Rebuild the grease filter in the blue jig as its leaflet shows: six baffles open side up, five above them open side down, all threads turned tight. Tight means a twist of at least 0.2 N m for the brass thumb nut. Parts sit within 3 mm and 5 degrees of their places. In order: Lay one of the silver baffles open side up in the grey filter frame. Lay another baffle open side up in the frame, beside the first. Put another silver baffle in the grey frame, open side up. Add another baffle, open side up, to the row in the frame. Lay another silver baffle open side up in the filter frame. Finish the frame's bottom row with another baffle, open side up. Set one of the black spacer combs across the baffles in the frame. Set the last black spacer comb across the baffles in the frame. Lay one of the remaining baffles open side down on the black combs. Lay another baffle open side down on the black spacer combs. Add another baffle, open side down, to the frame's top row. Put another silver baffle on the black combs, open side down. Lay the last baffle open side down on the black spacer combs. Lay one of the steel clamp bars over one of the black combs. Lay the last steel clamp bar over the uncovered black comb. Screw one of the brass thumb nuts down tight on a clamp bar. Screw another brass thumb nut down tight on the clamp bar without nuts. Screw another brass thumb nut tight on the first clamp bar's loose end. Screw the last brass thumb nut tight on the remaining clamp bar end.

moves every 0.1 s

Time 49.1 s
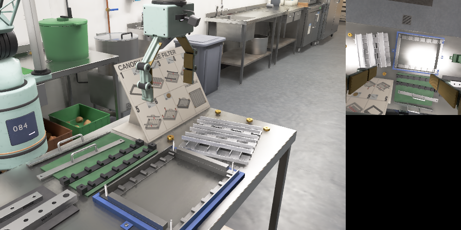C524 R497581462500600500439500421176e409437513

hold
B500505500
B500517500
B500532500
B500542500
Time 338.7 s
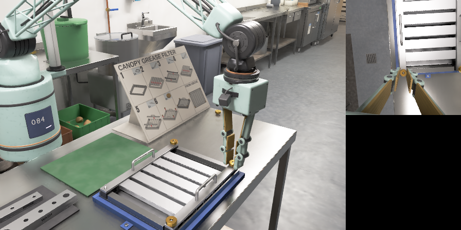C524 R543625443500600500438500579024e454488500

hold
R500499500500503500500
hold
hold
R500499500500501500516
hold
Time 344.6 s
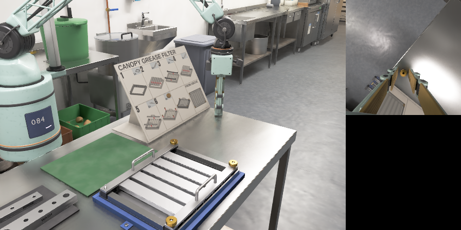C524 R549636562500600500490500400040e465469568

hold
hold
hold
hold
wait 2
R500499500
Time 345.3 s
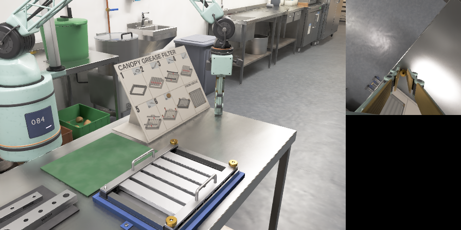C524 R549636562500600500490500400024e465469568

R500498500
R500491500
R500480500
R499465499500496500500
R499451498500490501500
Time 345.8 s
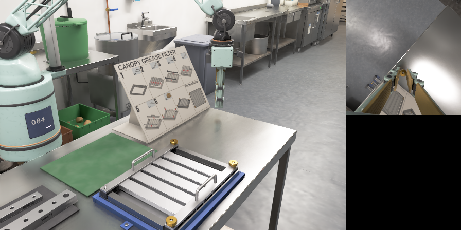C524 R549626562501600500494500400024e461464568

R492451487500485501500
R481465470500481501500
R472484456500479501500
R468495450500479501500
R467499448500479501500
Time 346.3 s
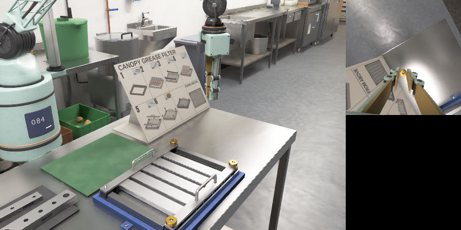C524 R537613543501600501529500404024e449451560

R466500447499479502500
R466499448499479502500
R467499448499479502500
R467501448499479501500
R466500448498479501500
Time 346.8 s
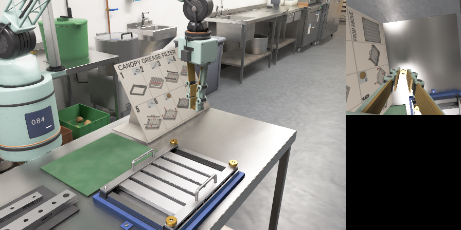C524 R519613516501600502563501423024e440446544

R466499448498479501500
R466499448498479501500
R467501448499479501500
R467500448499479501500
R467500448498479501500
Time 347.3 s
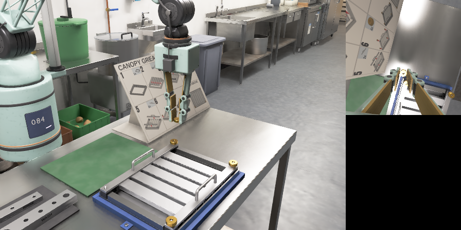C524 R502613489501600501588500453024e430443528

R467500448498479501500
R467500448498479501500
R467500448499479501500
R467500448499479501500
R467500448498479501500
